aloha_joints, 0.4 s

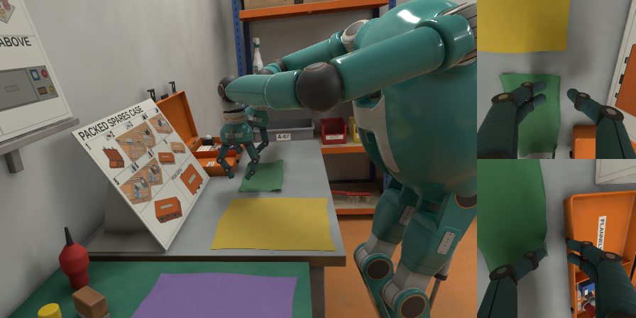R joints 66 57 -59 120 55 -92 92, 455 -187 58, 30 -9 -95, 90 -31 31, 33, tips 0 -25 146, 12 24 147, -12 24 147. L joints 86 27 -69 77 -103 88 47, 506 4 52, 0 0 -100, 95 -32 0, 32, tips 0 25 145, 12 -23 146, -12 -24 146. Torso joints 465. Base. Camera 601 974 400, -9 -95 -30, -99 13 -9
[1.506, 0.468, -1.196, 1.338, -1.800, 1.540, 0.825, 0.25, 0.000, 0.025, 0.145, 0.012, -0.023, 0.146, -0.012, -0.024, 0.146, 1.155, 0.987, -1.031, 2.092, 0.963, -1.611, 1.609, 0.26, 0.000, -0.025, 0.146, 0.012, 0.024, 0.147, -0.012, 0.024, 0.147, 0.465, 0.000, 0.000, 0.000]

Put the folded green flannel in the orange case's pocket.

[1.434, 0.688, -1.173, 1.618, -1.786, 1.557, 0.874, 0.26, 0.000, 0.025, 0.145, 0.012, -0.024, 0.146, -0.012, -0.024, 0.146, 1.126, 0.985, -0.976, 2.086, 1.029, -1.635, 1.854, 0.38, 0.000, -0.033, 0.146, 0.012, 0.032, 0.147, -0.012, 0.032, 0.147, 0.464, 0.000, 0.000, 0.000]
